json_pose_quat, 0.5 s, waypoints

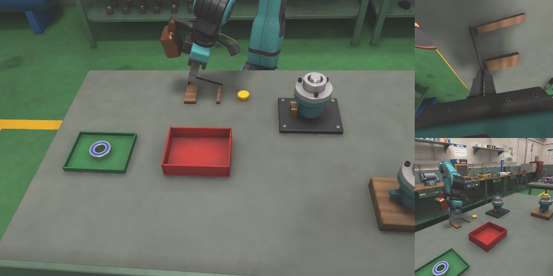R 372 -168 33, 3 -33 -94, 100 6 0, 4. Camera 1178 55 662, -67 -16 -73, -16 98 -7
{"arm": {"position": [0.372, -0.168, 0.033], "rotation": [0.124, 0.675, 0.719, -0.113], "gripper": 0.004}}

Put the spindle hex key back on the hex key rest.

{"arm": {"position": [0.373, -0.168, 0.033], "rotation": [0.122, 0.673, 0.721, -0.113], "gripper": 0.019}}
